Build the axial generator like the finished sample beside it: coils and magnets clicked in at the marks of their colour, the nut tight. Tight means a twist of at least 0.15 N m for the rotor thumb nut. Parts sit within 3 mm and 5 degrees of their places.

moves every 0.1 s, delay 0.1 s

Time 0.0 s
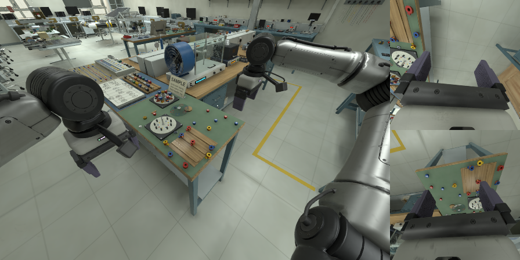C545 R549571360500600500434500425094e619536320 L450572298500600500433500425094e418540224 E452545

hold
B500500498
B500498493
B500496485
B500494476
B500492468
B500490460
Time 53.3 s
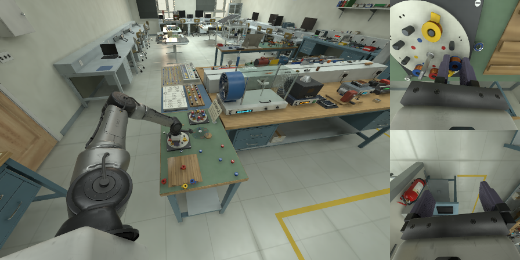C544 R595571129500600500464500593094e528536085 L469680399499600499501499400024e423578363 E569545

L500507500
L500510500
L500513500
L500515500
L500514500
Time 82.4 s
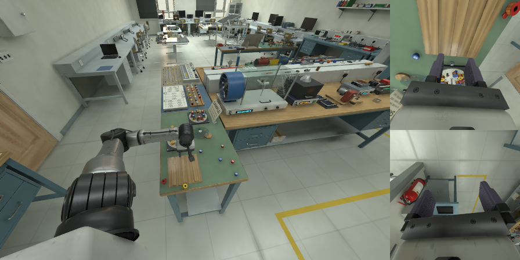C545 R595570129500600500464500593094e528536085 L486660359488599501402489485044e410613348 E569545

L505516437500510503500
L505522445500508502500
L504527455500507502500
L503530470500505502500
L502529482500503501500
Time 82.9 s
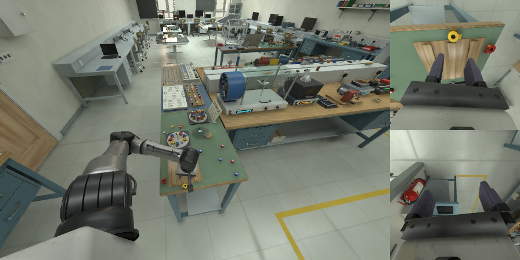C544 R595570129500600500464500593094e528536085 L488669330483599504401483502044e416619347 E569545

L501523492
L500515498
L499507500
L499503500
L500501500
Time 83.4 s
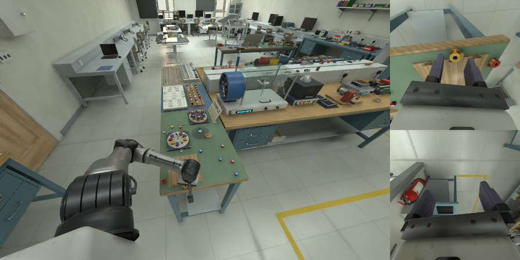C544 R595570129500600500464500593094e528536085 L488679325482598505402482504044e418626343 E569545

hold
hold
L499506500498503500500
L497513500496506500500
L496516500
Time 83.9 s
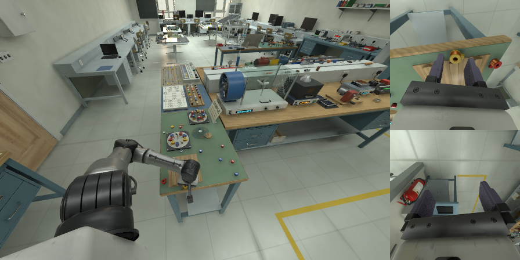C544 R595570129500600500464500593094e528536085 L488681325483598504402482507044e417626343 E569545

L497513501
L498508500
hold
L500501500
hold
L500500500500500501460
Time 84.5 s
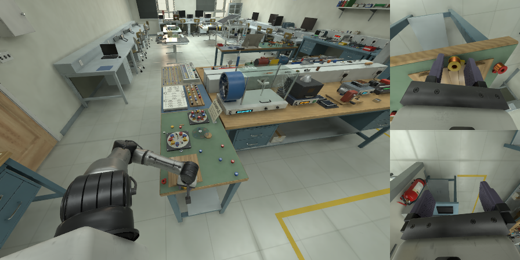C544 R595570129500600500464500593094e528536085 L487686325483598502402483510044e416627342 E569545

L500500500500500501460
L500500500500500500460
hold
L500500500500500500462
hold
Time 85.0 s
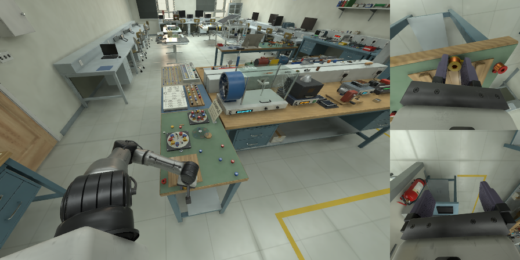C544 R595570129500600500464500593094e528536085 L487686325482598502402482510025e417627342 E569545

hold
hold
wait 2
L500491500
L500481501500501500500
L499467508500505499500
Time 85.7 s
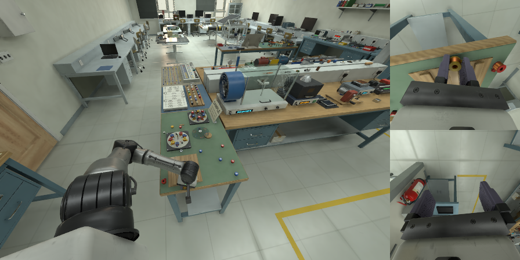C545 R595570129500600500464500593094e528536085 L487683325482598502402482510024e417627342 E569545

L496459517500508499500
L492457531500511498500
L490462542499514498500e486438523
L489471551499516498500e482449512
L489480554499518498500e477473498
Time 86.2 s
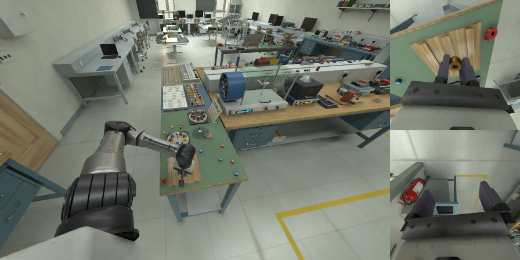C544 R595571129500600500464500593094e528537085 L484664339486599504405485528024e413606352 E569545

L488487557499519497500e476492489
L487490559499520497500
L486494562499520497500
L486497562499521498500e492510491
L486500561498521498500e498508496
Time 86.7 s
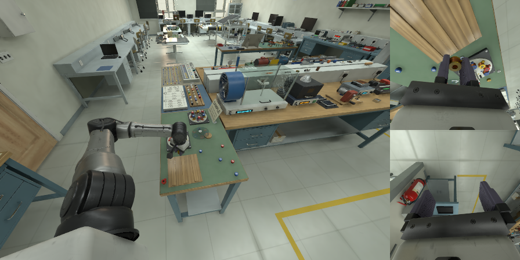C544 R595571129500600500464500593094e528536085 L477659368493600505420491559024e403599349 E569545

L487502560498521498500
L486503562498520498500
L486505563498519498500
L486509561498518498500
L487513559498517499500
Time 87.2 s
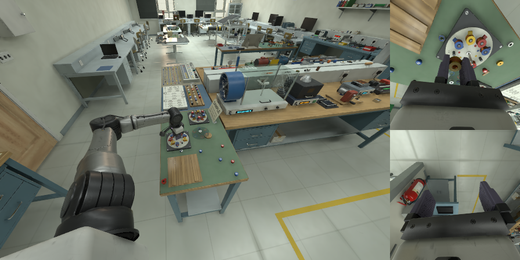C544 R595571129500600500464500593094e528536085 L471660399498600502445497584024e405598351 E569545

L488514549499514499500e526482518
L491514537500509499500e524485515
L492514527500506500500e522494511
L493517523500505500500e521505508
L495521520500505500500
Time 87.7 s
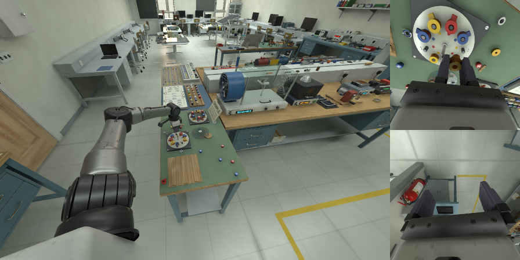C544 R595571129500600500464500593094e528537085 L465667420499600500462500593024e417592359 E569545

L497522514
L499519506
L500512501
L500505500
hold
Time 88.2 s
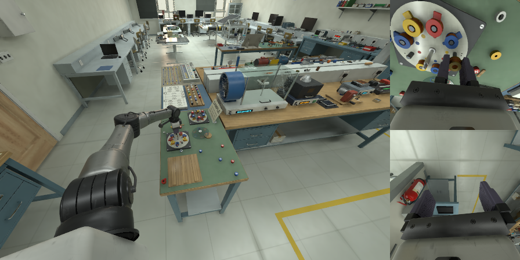C545 R595571129500600500464500593094e528536085 L464675424500600500466500594024e424601359 E569545

L500501500
hold
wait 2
L499502500
L499505500
L499508500
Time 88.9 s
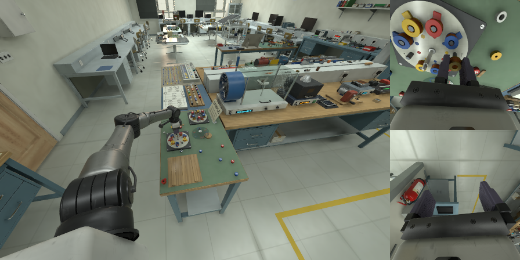C544 R595571129500600500464500593094e528536085 L464676424500600500466500594024e424601359 E569545

L500510500500501500500
L501510500
L500511500
L500509500
L500507500
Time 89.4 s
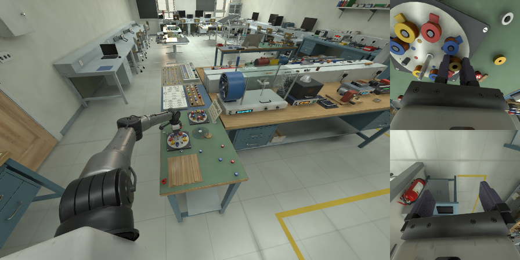C544 R595571129500600500464500593094e528536085 L464680424500600500466500594024e426605358 E569545

L500510500
L500515500
L499520500
L499522500
hold
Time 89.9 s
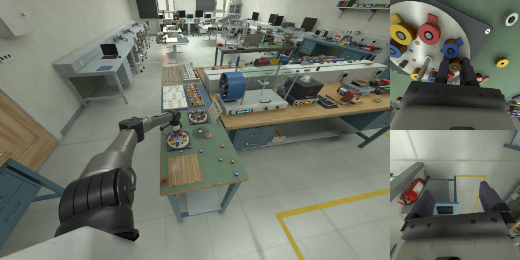C544 R595571129500600500464500593094e528537085 L465682424500600500466500594025e428607358 E569545

L501500500
hold
hold
hold
hold
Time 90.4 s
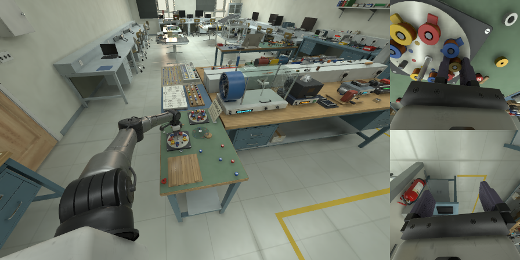C545 R595570129500600500464500593094e528536085 L464682424499600500466499594024e427606358 E569545

L501500500499500499510
hold
hold
L501500500499500499500
hold
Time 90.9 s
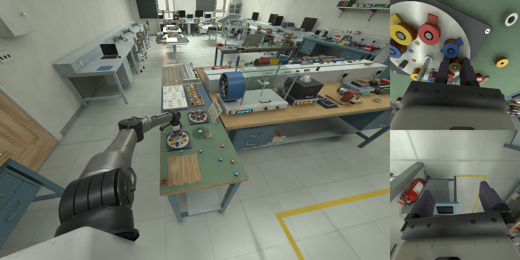C544 R595571129500600500464500593094e528536085 L464682424499600500466500594029e427607358 E569545

L500500500
hold
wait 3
L499500499
hold
hold
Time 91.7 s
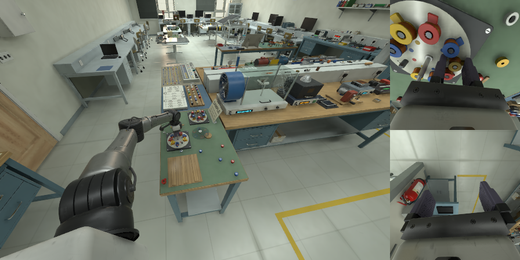C544 R595571129500600500464500593094e528536085 L464682424500600499466501594034e427607358 E569545

hold
L500491500500500500510
L500481500500499500500
L499473498500497500500
L499471495499494500500e487466506
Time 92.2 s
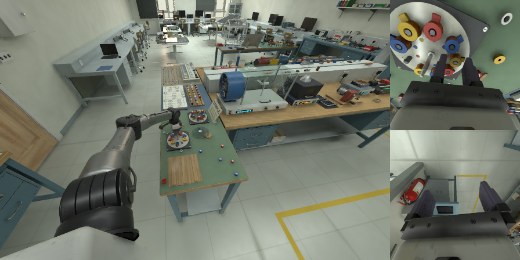C544 R595571129500600500464500593094e528536085 L464677424500600499465501594039e425604358 E569545

L499471491499493500500e486462505
L500477488499492499500e485472501
L500486482499490499500e481489495
L498492478499488499500e478503491
L497493478499488500500e477513487
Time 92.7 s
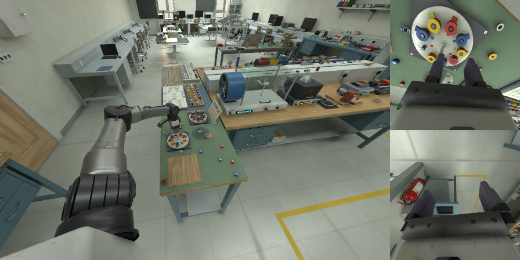C544 R595571129500600500464500593094e528537084 L464666418501600498452502588044e417591359 E569545

L497492480499488500500e479518485
L498493474499483499500e477521482
L496494462498474498500
L495495452498466498500
L495496450498462498500
